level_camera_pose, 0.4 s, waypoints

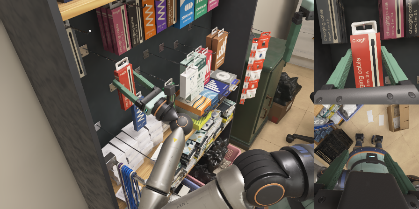R 355 326 557, 0 100 0, 99 0 11, 80. L -123 430 641, -73 -35 58, 62 0 78, 59. Camera 930, -3 65 76, 100 5 0
R589581389500600500599500511080 L469608410427465558562500578059

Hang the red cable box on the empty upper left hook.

L461608417427465559562500578056
